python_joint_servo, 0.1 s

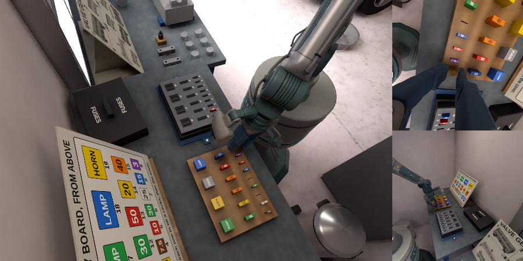R joints -39 5 131 -14 32 132, 377 237 910, 26 4 -97, 96 13 26, 21. Torso joints 64. Camera 602 475 1524, -19 -45 -88, -96 26 7
arm.servo_j([-0.676, 0.081, 2.288, -0.251, 0.559, 2.310])
arm.gripper.move(0.021)
torso.move(0.064)

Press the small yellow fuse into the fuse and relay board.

arm.servo_j([-0.676, 0.088, 2.293, -0.255, 0.548, 2.315])
